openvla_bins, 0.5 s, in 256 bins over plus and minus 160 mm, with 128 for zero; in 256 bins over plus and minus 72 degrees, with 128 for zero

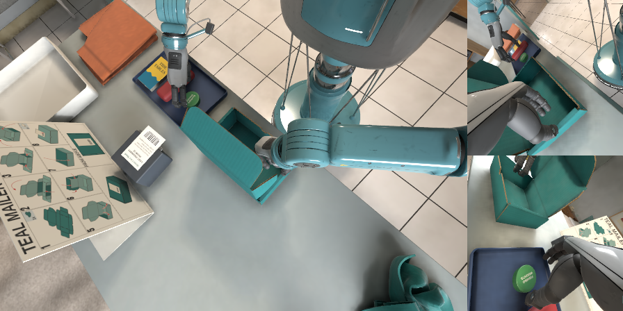R -146 -196 714, -2 27 96, -14 95 -27, 73, tips 15 3 125, 21 91 125, 4 91 125. L 106 28 588, 26 55 80, 68 48 -55, 30, tips 15 -24 124, 21 -69 126, 4 -69 125. Base. Camera 1463, -15 -30 -94

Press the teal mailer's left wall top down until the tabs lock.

128 128 128 128 128 128 196 128 128 128 128 128 128 128 128 128 130 133 143 128 128 128 52 128 128 129 128 128 128 128 128 128 128 128 128
